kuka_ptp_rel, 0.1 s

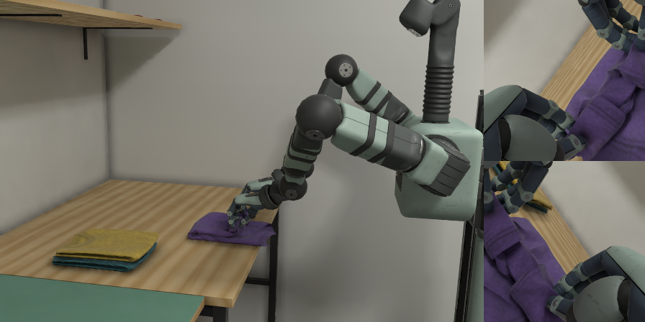R joints 137 -10 15 121 5 44 1, 535 -58 55, 36 10 -93, 89 26 38, 0, tips 13 37 102, 15 50 105, 3 48 105, -11 44 102. L joints 118 25 47 120 28 48 -28, 537 61 55, 36 -11 -93, -89 26 -38, 1, tips 16 -35 103, 19 -50 106, 3 -47 105, -11 -41 102. Torso joints 595. Base. Camera 277 1363 497, 19 -96 -20, -98 -20 2

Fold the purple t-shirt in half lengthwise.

R: PTP_REL {A1 -0.83, A2 0.31, A3 0.68, A4 0.55, A5 1.41, A6 2.00, A7 0.06}
R: GRIP(0.1)
L: PTP_REL {A1 -0.71, A2 0.43, A3 -0.71, A4 0.58, A5 -2.38, A6 1.91, A7 -2.10}
L: GRIP(0.0)
